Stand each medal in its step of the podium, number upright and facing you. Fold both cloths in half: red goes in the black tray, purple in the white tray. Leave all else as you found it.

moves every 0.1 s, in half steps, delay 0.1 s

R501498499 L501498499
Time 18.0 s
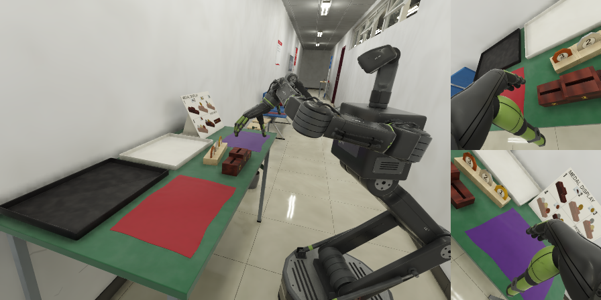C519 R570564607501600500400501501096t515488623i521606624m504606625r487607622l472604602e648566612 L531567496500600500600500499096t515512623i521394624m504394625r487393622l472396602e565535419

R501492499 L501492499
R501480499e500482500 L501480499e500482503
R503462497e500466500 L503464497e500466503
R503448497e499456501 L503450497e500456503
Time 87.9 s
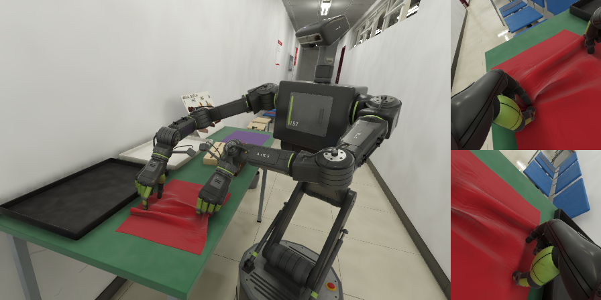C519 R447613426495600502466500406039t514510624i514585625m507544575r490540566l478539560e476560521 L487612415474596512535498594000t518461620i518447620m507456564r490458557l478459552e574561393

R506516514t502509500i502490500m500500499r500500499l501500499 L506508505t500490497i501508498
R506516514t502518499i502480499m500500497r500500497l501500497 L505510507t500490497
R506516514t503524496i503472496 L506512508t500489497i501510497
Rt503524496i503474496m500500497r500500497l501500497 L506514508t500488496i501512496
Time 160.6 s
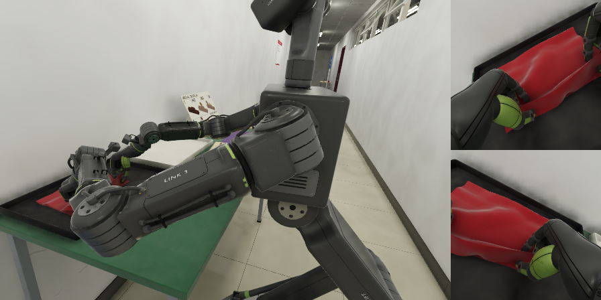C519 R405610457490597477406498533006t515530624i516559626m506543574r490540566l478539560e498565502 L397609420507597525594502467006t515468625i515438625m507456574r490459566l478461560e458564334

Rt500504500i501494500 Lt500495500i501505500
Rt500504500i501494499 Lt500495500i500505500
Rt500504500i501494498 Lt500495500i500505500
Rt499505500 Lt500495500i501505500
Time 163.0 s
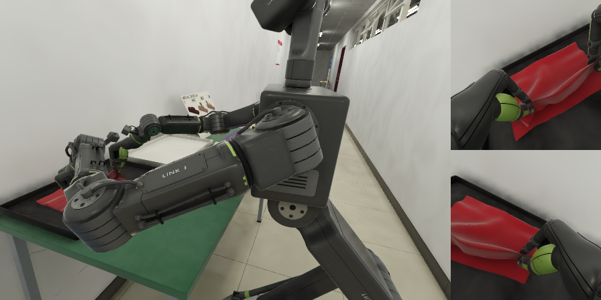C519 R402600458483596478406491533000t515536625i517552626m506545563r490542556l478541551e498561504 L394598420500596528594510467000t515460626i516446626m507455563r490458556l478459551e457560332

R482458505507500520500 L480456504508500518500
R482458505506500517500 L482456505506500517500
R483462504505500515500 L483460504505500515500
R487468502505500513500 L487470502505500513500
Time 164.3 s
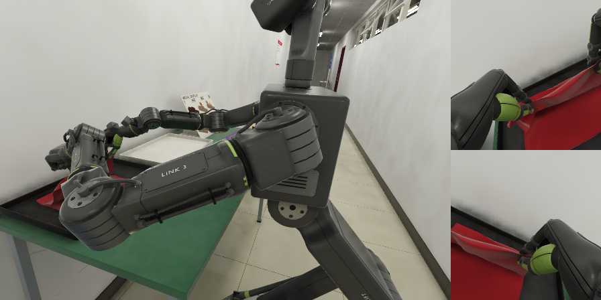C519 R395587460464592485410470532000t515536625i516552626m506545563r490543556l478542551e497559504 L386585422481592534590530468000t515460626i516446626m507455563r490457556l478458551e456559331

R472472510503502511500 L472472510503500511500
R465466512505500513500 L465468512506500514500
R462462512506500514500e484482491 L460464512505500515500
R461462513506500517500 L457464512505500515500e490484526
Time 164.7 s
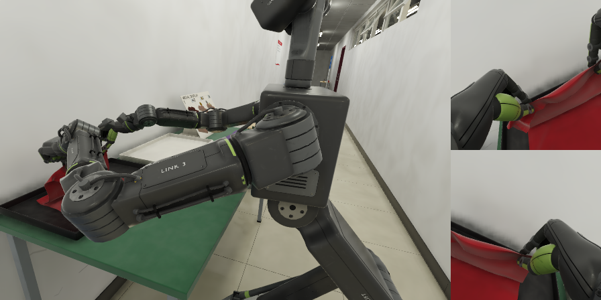C519 R388581462457589488413462531000t515536625i516552626m506545563r490543556l478542551e495558502 L379579424474589537587538469000t515460626i516446626m507455563r490457556l478458551e455557334

R458468513506500517500 L455466513506500517500e490484529
R457474515505500515500 L454474515505500515500
R454480515505500513500 L451482515504500514500
R450488517505500513500 L448490515505500513500
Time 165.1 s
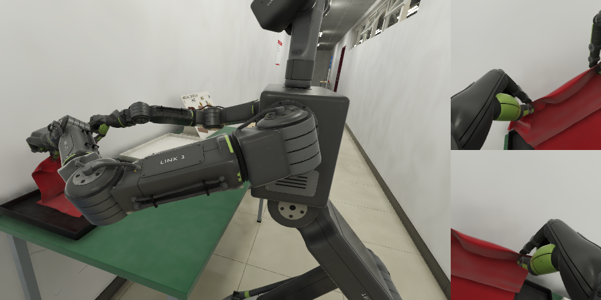C519 R378575466447584491418451529000t515536625i516552626m506545563r490543556l478542551e491555500 L368573428464585540582549470000t515460626i516446626m507455563r490457556l478458551e453554340

R450492517505500513500 L447492517505500513500
R454498515503500511500 L451498515503500511500
R467514510502500510500 L467516510503498508500
R486532504502502504500 L487532502
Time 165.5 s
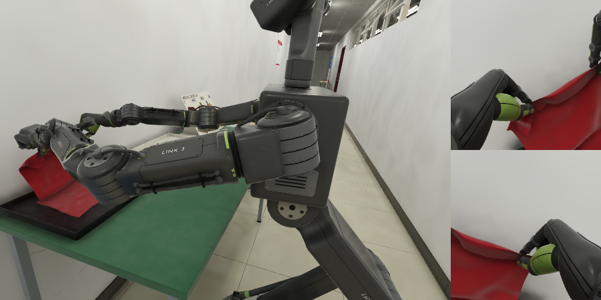C519 R366574469441580494422444528000t515536625i516552626m506545563r490543556l478542551e487554493 L357573432458580542578556472000t515460626i516446626m507455563r490457556l478458551e452551351

R510542495500502497500 L511540494500500497500
R526538489497500492500 L528540487497500492500
R538536485495500485500e511506515 L540536482495500485500
R543530482493500480500 L547530484493500480500
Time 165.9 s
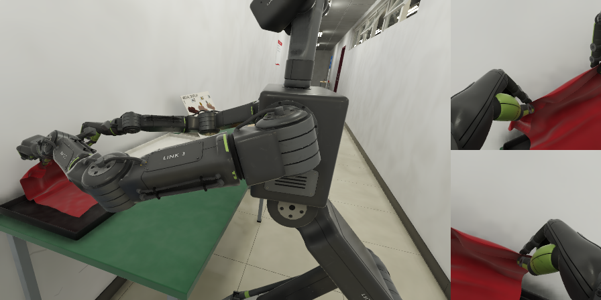C519 R369583468443582493420447529000t515536625i516552626m506545563r490543556l478542551e487559492 L359582430461582541580553472000t515460626i516446626m507455563r490457556l478458551e454555351

R545528484492500479500 L547528484492500479500e500500470
R545526484492500479500 L546526485492500479500
R535522488494500483500 L538520485495500482500
R528516490495500487500 L529516492496500486500
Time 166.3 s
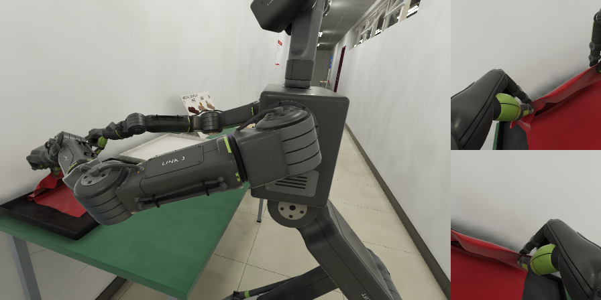C519 R378590465456589488413461531000t515536625i516552626m506545563r490543556l478542551e490559496 L369588427473589537587539469000t515460626i516446626m507455563r490457556l478458551e454557344

R515508495498500493500 L515508495
L507500498
hold
hold
hold
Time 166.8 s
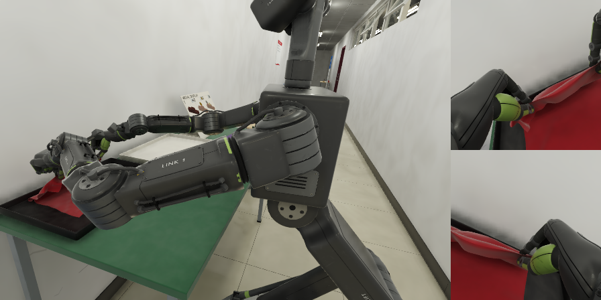C519 R381592464460591487412465532000t515536625i516552626m506545563r490543556l478542551e491559497 L372590426477591536589534469000t515460626i516446626m507455563r490457556l478458551e454557342

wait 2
R508504497498500496500 L510506498497502494500
R515512495497500489500 L518514495495502490500
R521518492496498486500 L524518492495500487500
R522520490495498485500 L525520490495500485500
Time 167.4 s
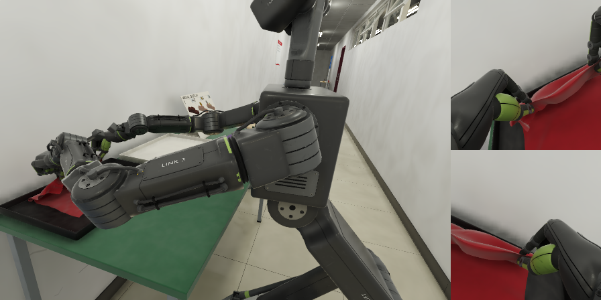C519 R382593463463592486410469532000t515536625i516552626m506545563r490543556l478542551e491559497 L373592426481592534590531468000t515460626i516446626m507455563r490457556l478458551e454557342

R524522492494500483500 L525520490494500483500
R524520492493500480500 L525520490492500482500
R524518492492500479500 L525518490492500479500
R522516490492500479500 L527518492493500478500
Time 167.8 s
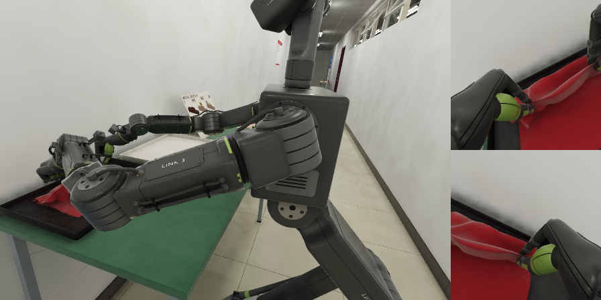C519 R387599461475595482407482533000t515536625i517552626m506545563r490543556l478542551e491560497 L379597424492595530593518467000t515460626i516446626m507455563r490457556l478458551e454557341

R522516490492500479500 L524516492493500478500
R521512492493500480500 L521512492493500480500
R513506495497500489500 L513504495
R504500498
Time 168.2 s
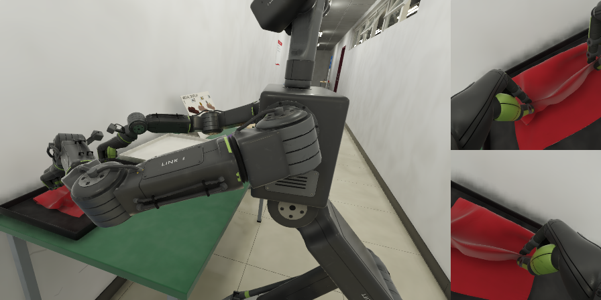C519 R392602459490597476406499534000t515536625i517552626m506545563r490543556l478542551e490559496 L384601422508597525594501466000t515460626i516446626m507455563r490457556l478458551e454557343

hold
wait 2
R506498497t502516495 L504498498t501484495i503517494r499500500
R508498497t501508497i501495498m500500503r500499502l500499501e502496504 L508498497t501493497i502508497m500501503r499501502l500501501
R510494498t500493499i499512500m500499506r500498506l501499503 L510496495t500510500i499488501m500502507r500502506l501501503
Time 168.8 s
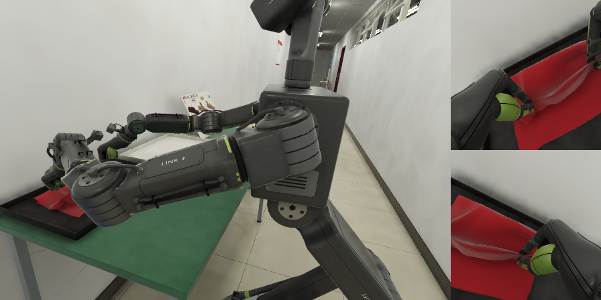C519 R393603459491597476406500533000t515536625i517552626m506545563r490543556l478542551e490559496 L384601422508597524594500466000t515460626i516446626m507455563r490457556l478458551e454557343

R511490499t500483499i498523501m500497509r500497507l501498507 L510492495t500520499i498480500m500501506l501502507
R514484499t501480500i499521500m500499507r500499507l501499504 L510484492t500522499i498476500m500501508r500501507l500501505
R514478499t500487500i499515499m500500505 L512478490t500514499i499482498m499500506r500501505e496488486
R517466502t500495500i500506499r500500502l500500502 L512466487i500493498m500500502r500501503l500500502
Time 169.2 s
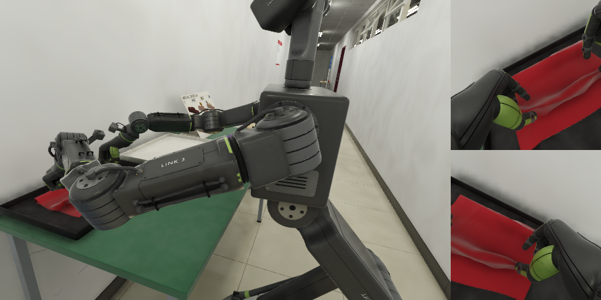C519 R395601459491597476406500533019t515522624i515571626m506542572r490540563l479540556e491558498 L386600421508597524594500466019t515477625i516430627m507457570r490459562l479461557e454557340

R519456506r500500502 L511454485i500499499m500499501r500500502
R522446506 L513446482r500500501
R523442505l500500501 L515442481l501500501
R523446505 L515446481
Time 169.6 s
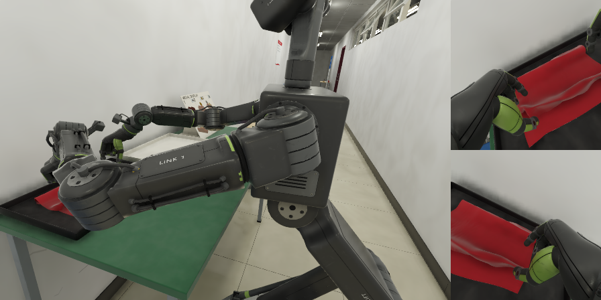C519 R398593460491597476406500533028t515517624i515576625m506543574r490540566l478540558e493555502 L388591418508597524594500466028t515483625i515423625m506456574r490460566l478461558e453553335

R523458502 L515458484
R516474501l501499501 L511474491l500500501
L506488497
hold
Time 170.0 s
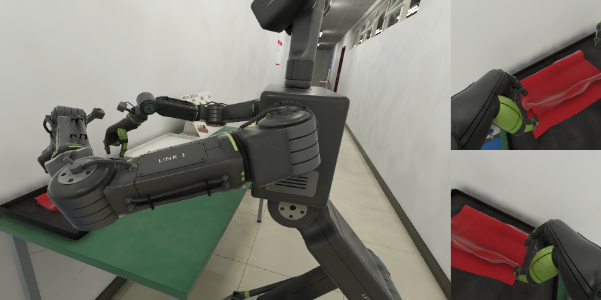C519 R402584461491597476406500533028t515517624i515576625m506543574r490540566l479539559e494552505 L391583414508597524594501466028t515483625i515423625m506456574r490460566l479461559e453550331

hold
R495508493 L496510502
R490520488499500499500 L492522506501500499500
R482534481497500500500e486510479 L486536512
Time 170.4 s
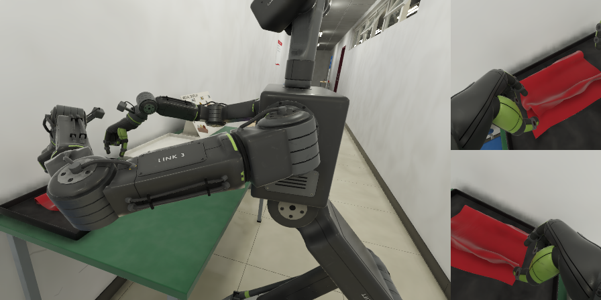C519 R402585460491597476406500533028t515517624i515576625m506543574r490540566l479539560e494553504 L391583415508597524594500466028t515483625i515423625m506456574r490460566l479461560e453550332

R479540476497500500500 L481542515504500498500
R478542474497500500500 L481546515
R478540474496500502500 L482544514503500500500
R481536480 L488536510503500500500
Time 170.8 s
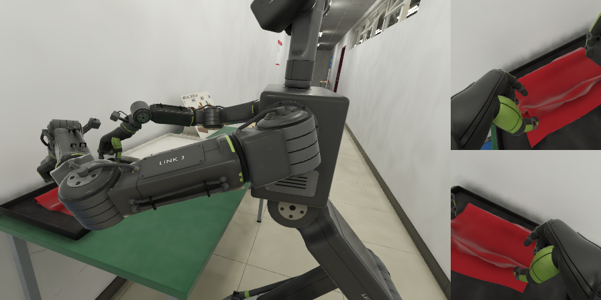C519 R397593456492596474406501533028t515517624i515576625m506543574r490540566l479539560e491555499 L387592418510596526594499466028t515483625i515423625m506456574r490460566l479461560e454554337

R484534485499500501500 L490530508e501506520
R488530492 L493526505
R494526495 L494524503
R497526500 L496526502
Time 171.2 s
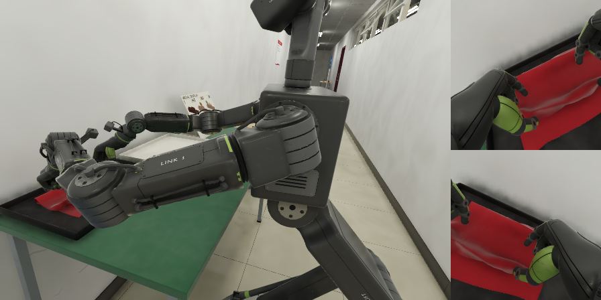C519 R393601452491596472406501533028t515517624i515576625m506543574r490540566l479539560e489559494 L384600420511596527594499466028t515483625i515423625m506456574r490460566l479461560e454556341

R496524502 L496522502
R496522502 L499522501
R497520500 L500520500
R500512500 L500510500
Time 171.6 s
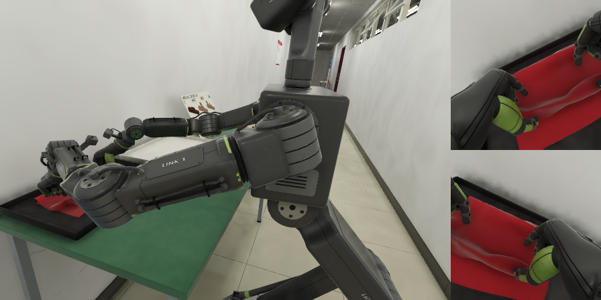C519 R392607452491596472406501533028t515517624i515576625m506543574r490540566l479539560e489561492 L382606420511596527594499466028t515483625i515423625m506456574r490460566l479461560e454558343

hold
hold
L501498499
hold
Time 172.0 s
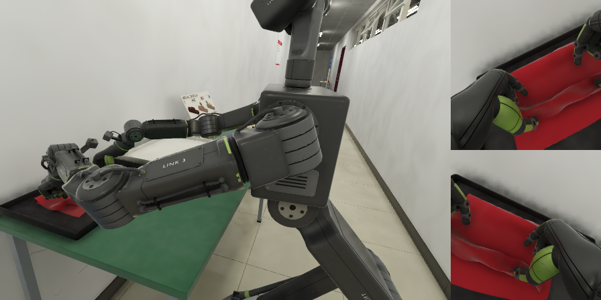C519 R391609452491596472406501533027t516517624i515576625m506543574r490540566l479539560e489562492 L382607420510596527594500466028t515483625i515423625m506456574r490460566l479461560e455559344

hold
hold
R500488500
R499476501
R502466504
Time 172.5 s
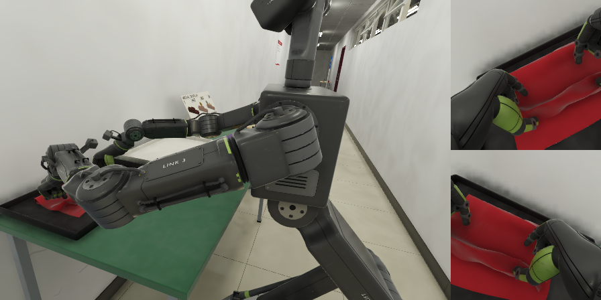C519 R391607453492596472406501533027t515517624i515576625m506543574r490540566l479539560e489561492 L382607420510596527594499466028t515483625i515423625m506456574r490460566l479461560e455559344

R508464510
R516474518508500497500
R528488523517500494500
R534496525520500493500e510486522
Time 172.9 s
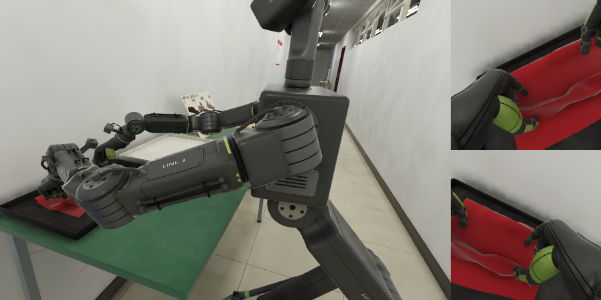C519 R393602456493597476406501533027t515517624i515576625m506543574r490540566l479539560e489559494 L382607420510596527594499466028t515483625i515423625m506456574r490460566l479461560e455559344

R535500527518500495500
R532500524515500495500
R526500519511500494500
R515500511507500495500
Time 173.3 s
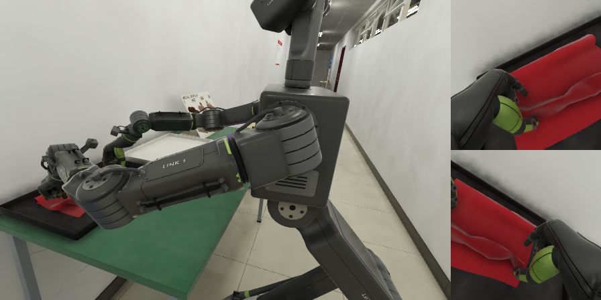C519 R400602462497599488406501534027t515517624i515576625m506543574r490540566l479539560e491557499 L382607420510596527594499466028t515483625i515423625m506456574r490460566l479461560e455559344

hold
hold
hold
L503498500
L504506498
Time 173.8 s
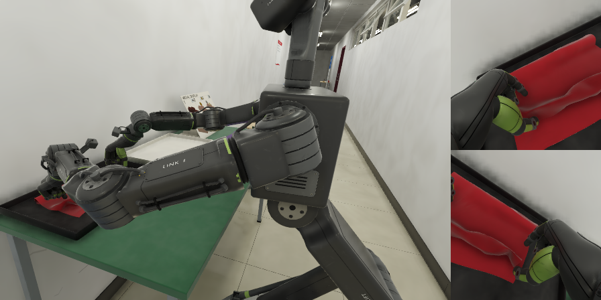C519 R401603462498599490406502534027t515517624i515576625m506543574r490540566l479539560e492556500 L382607420510596527594499466028t515483625i515423625m506456574r490460566l479461560e455559344

L506516497
L504514498
L503508500
hold
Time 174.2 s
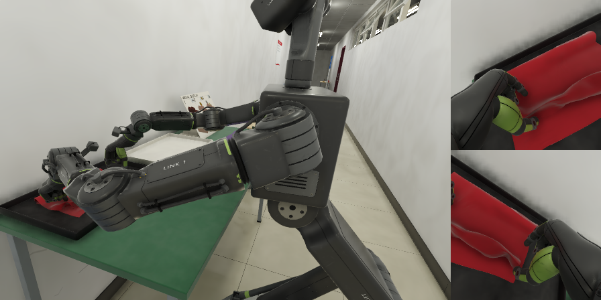C519 R401603462498599490406502534027t515517624i515576625m506543574r490540566l479539560e492556499 L382609420510596528594500466028t515483625i515424625m506456574r490460566l479461560e455560344

hold
L504506498
hold
Li499500501
hold
Lt499499499
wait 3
Lt501505501i500494500
L507506498t501517501i500479499
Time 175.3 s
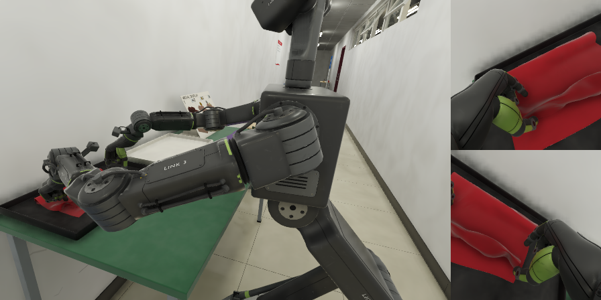C519 R401603462498599490406502534027t515517624i515576625m506543574r490540566l479539560e492556499 L382609420509596528594501466027t515482624i515424626m506456574r490460566l479461560e455560344

L510506495t500520501i500472498
L510506495t500515500i500473497
L510504495t500507499i500483496
L511502497500500500500t499505499
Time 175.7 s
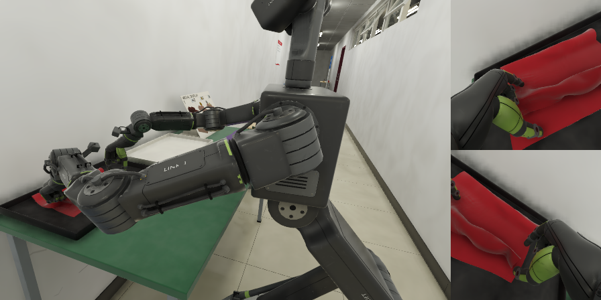C519 R401603462498599490406502534027t515517624i515576625m506543574r490540566l479539560e492556499 L383610420510596528594500466060t516501625i515395624m506456574r490460566l479461560e455560343

L510502495t499497500i500510503r500500499
L510502495t499484502i500523505m500500497r500500497l500500498
L511502497t500472500i501533503
L513506495t501473499i501529500m500500497r500500497l501500497
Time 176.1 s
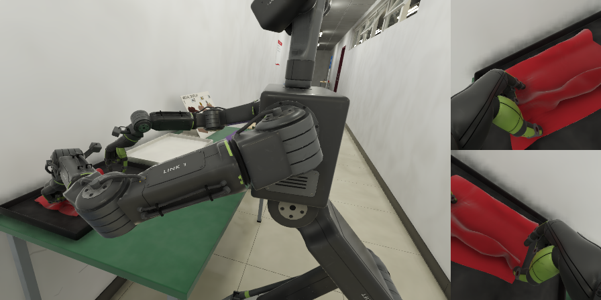C519 R401603462498599490406502534027t515517624i515576625m506543574r490540566l479539560e492556499 L385609420509596528594501466046t515494626i515410628m506456572r490460564l478461559e456561341

L511508494t501485499i501517499m500500497r500500497
L511508494t500480495i501521494m500500497r500500497l501499498
L513506495t500481495i501521493m500500497r500500497l501500498
L513506495t499489497i500512496m500500497r500500497l500500498
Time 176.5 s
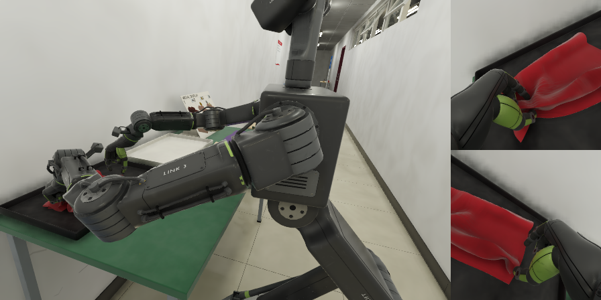C519 R401603463498599490406502534027t515517624i515576625m506543574r490540566l479539560e492556499 L386610419509596528594501466005t516467623i517438625m507456568r490460561l479460556e456561339

L510502495t499500500i499500500m500500497l500500498
Lt499503501i499497501m500500497r500499498l500499498
L504504498t499504501m500500499r500498499
Lt500503501i500497501m500500502r500498501l500500501
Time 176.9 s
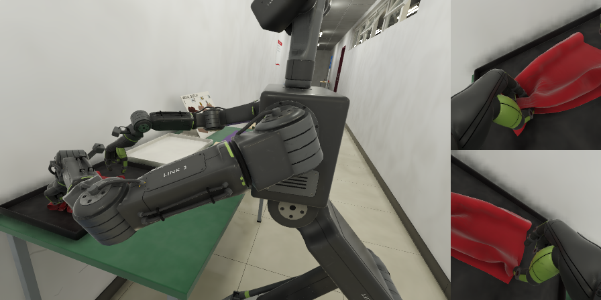C519 R401603462498599490406502534027t515517624i515576625m506543574r490540566l479539560e492556499 L387610418510596528594500466000t516464622i516441624m507456565r490460558l479460553e456562338

Lt500503501m500500504r499499503
Lt499504501i499497501m500500504l500501503
Li499497501m500500503r500501503
Lt499504501m500500503r500501503l501500502
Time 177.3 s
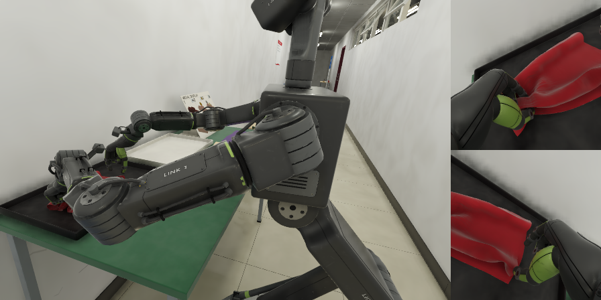C519 R401603462498599490406502534027t515517624i515576625m506543574r490540566l479539560e492556499 L387610419510596528594500466002t516465623i516440624m507456569r490459561l478460556e456562338

Li499497501l501500502
Lm500500502r500500502
L501498499500500500500i499496501
L501496499t499509502i499491502m499500502l500500501
L503496497t499520502i499481502r500500501l500500501
L504492498t500525500i499476500m500500502r500500502l500500502
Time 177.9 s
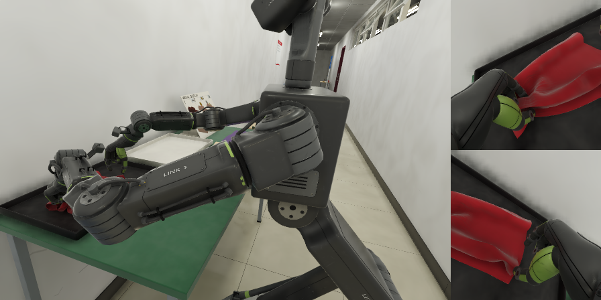C519 R401603462498599490406502534027t515517624i515576625m506543574r490540566l479539560e492556499 L387610419510595528594500466008t515469624i515436625m507456572r490459564l479460558e456562338

L504488498t500522499i500479499
L503482500i500486498m500500501
L501478499t500505500i500496500
L503472500
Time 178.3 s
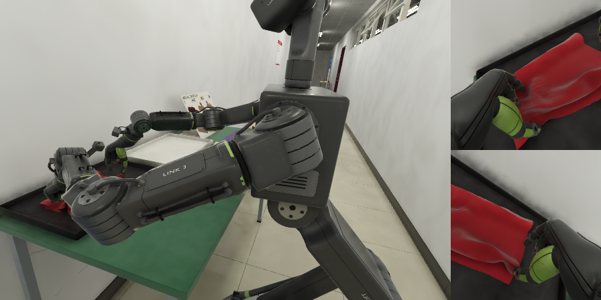C519 R401603462498599490406502534027t515517624i515576625m506543574r490540566l479539560e492556499 L388608418510596528594500466047t515495624i515410625m506456574r490459566l479460560e456561337

L501468501t500499500i500502500
L500460500
L501456499
L503454500
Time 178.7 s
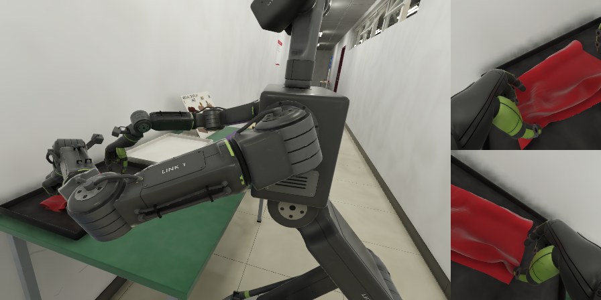C519 R401603462498599490406502534027t515517624i515576625m506543574r490540566l479539560e492556499 L387601418510596528594500466047t515496624i515411625m506456574r490459566l479460560e455559337

L503456500
L501470499
hold
hold
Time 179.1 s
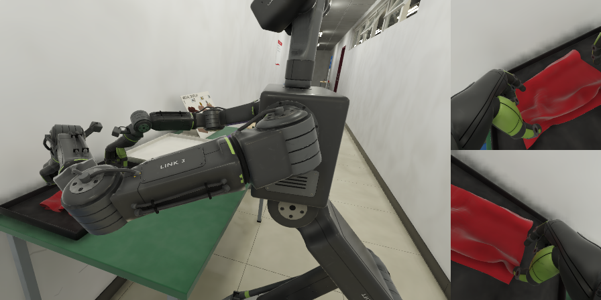C519 R401603462498599490406502534027t515517624i515576625m506543574r490540566l479539560e492556499 L388593418510596528594500466047t515496624i515411625m506456574r490459566l479460560e454555336

hold
R492490503500492503500t500494500i500506500 L494500500497496500500t500494500i500506500
R480482507499482504500t500490500i500509500 L486504501496494502500
R468476511497474506500t500492500i500508500 L475506501493490502500t500495500i500506500
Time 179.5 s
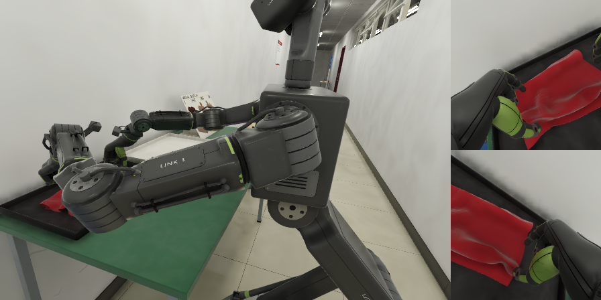C519 R400602463497599490404501530032t515514625i515580625m506543574r490540566l479539560e492556500 L386594418509596527595500468042t515493624i515414625m506456574r490459566l479460560e454555337

R458478511497472506500 L466510502493488502500t500495500i500505500
R449486508499482504500 L463510502493486502500
R445496504 L463510499490486502500t501494500i501507500m500500499r500500499l500500499
R445502498501498501500 L462508500490486502500t500498500i500501500m500501500r500501500l500501500
